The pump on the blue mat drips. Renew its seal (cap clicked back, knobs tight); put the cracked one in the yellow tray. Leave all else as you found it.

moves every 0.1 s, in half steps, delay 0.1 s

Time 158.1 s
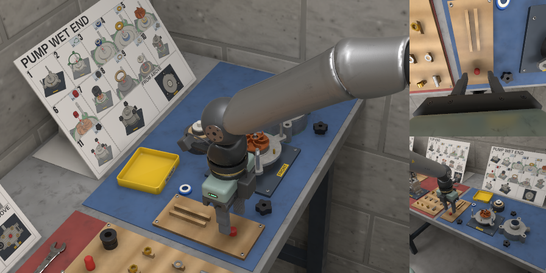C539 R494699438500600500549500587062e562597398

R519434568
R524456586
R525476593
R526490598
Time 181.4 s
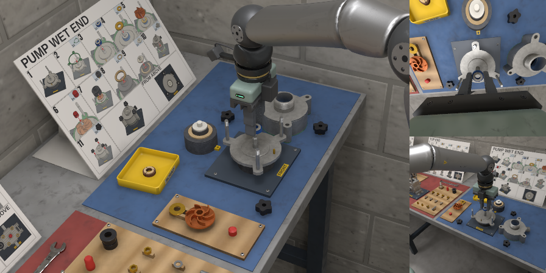C539 R507687487500600500549500587026e562604419

R500514500
R500526500
R500532500
R500530500
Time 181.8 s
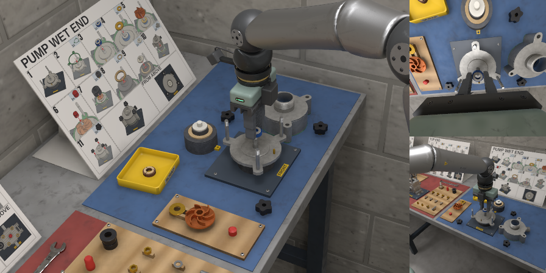C539 R507690487500600500549500587026e561605419

R500530500
R500530500
R500522500
R500512500
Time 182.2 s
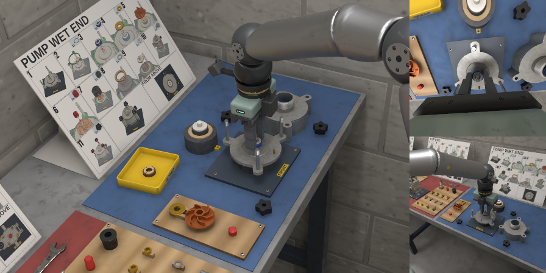C539 R507697487500600500549500587026e561606421

hold
hold
R500502500500500500513
hold
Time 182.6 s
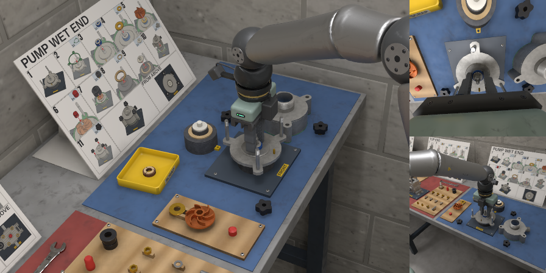C539 R507698487500600500549500587026e560606422

hold
hold
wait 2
R500484500
R498468499500500500507
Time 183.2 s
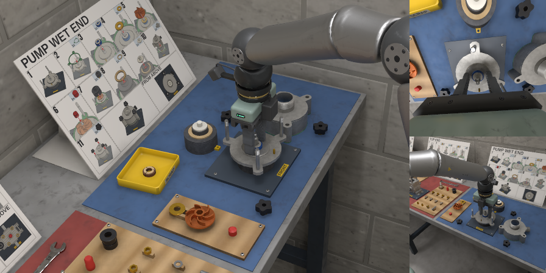C539 R507698487500600500549500587039e560606422

R492452494
R482446487
R464462469
R447486455
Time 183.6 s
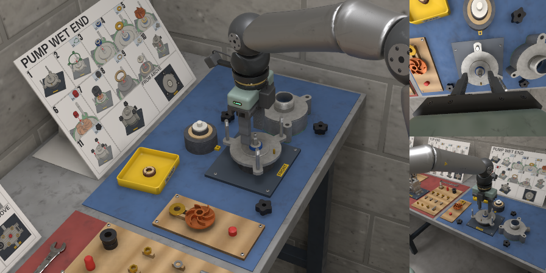C539 R505689485500600500550500587046e561604418

R434500444
R430504440
R427506436
R429510437
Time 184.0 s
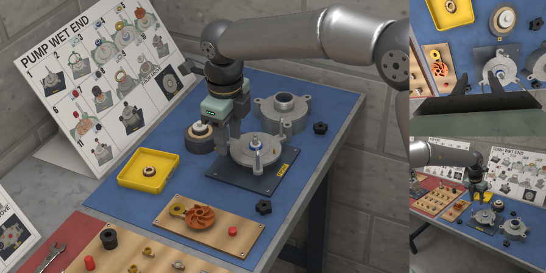C539 R491687473500600500550500587046e556604415

R428516439
R430524440e469512504
R434538444
R444550451
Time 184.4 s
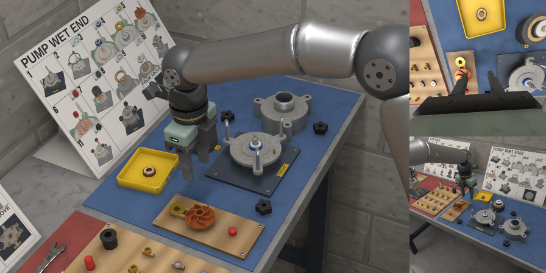C539 R475691460500600500550500587046e549605414

R463554468
R483548485
R494528495
hold
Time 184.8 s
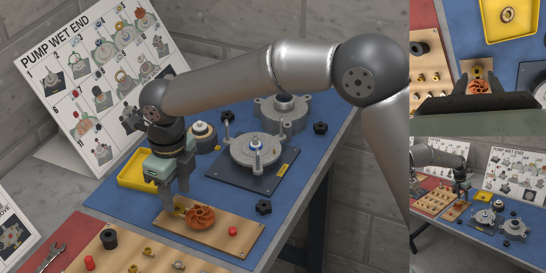C539 R467702452500600500550500587046e542609416

hold
hold
R500514500
R500526500
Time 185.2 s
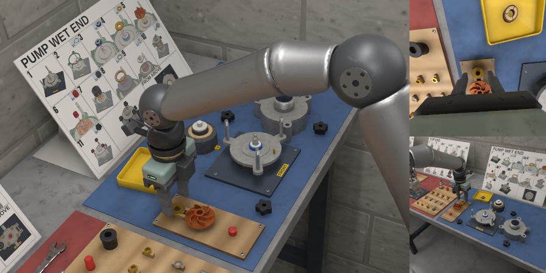C539 R467703452500600500550500587046e542609416

R500522500
R500510500
hold
hold
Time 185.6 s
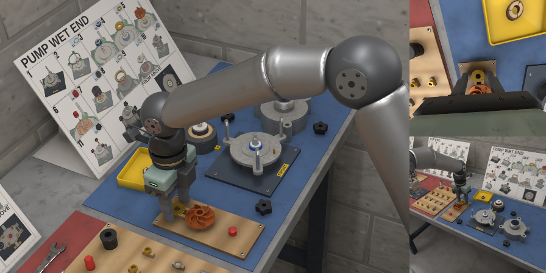C539 R467707452500600500549500587046e541610417

R500500500500500500460
R500500500500500500460
R500500500500500500470
hold
